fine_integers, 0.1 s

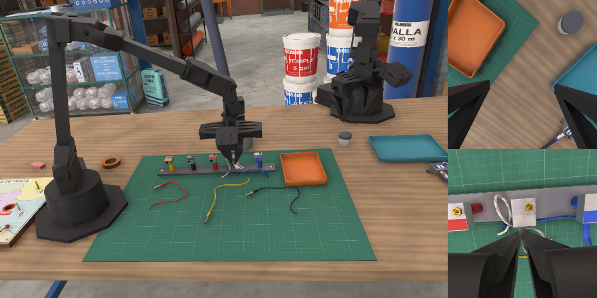R 152 -96 47, -6 3 -100, 56 83 -1, 4. L 281 179 140, -4 -3 -100, -4 100 -3, 66. Camera 812 -440 484, -79 38 -47, 48 87 -9
15180,-9580,4673,-8920,-29397,-128,421,28144,17880,14041,565,-31045,408,6600

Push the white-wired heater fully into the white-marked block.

15116,-9560,4676,-8917,-29391,-137,1943,28141,17866,14016,560,-31037,386,6600
